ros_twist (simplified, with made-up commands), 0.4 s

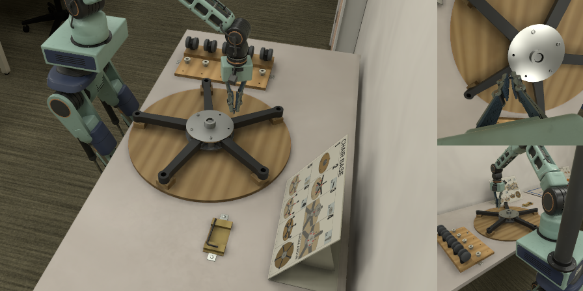R 609 -143 118, 0 0 -100, -94 -34 0, 8. Base. Camera 848 -1335 1116, -17 69 -70, 97 25 1

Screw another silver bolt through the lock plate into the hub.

twist: {linear: {x: -0.015, y: -0.115, z: -0.042}, angular: {x: 0.01, y: 0.01, z: 0.72}}
gripper: {position: 0.000}
cmd_vel: {linear: {x: 0.000, y: 0.000}, angular: {z: 0.000}}
